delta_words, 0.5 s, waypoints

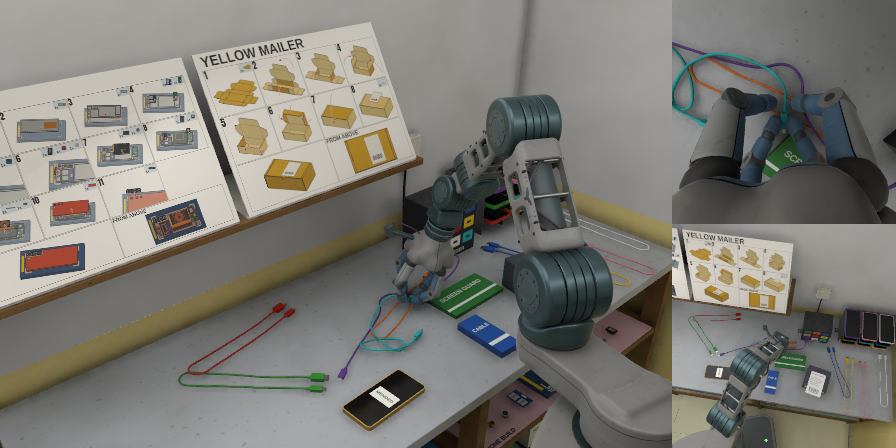R 156 825 1216, -29 96 4, 77 21 61, 23, tips 0 -26 158, 26 0 157, 0 16 157, -16 0 158. Base. Camera 854, -1 47 88, 100 1 0

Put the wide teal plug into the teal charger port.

R right 11 down 6 near 38 tipaway 0 close 3t500499500i501500500m500496500r503500498 B500500500
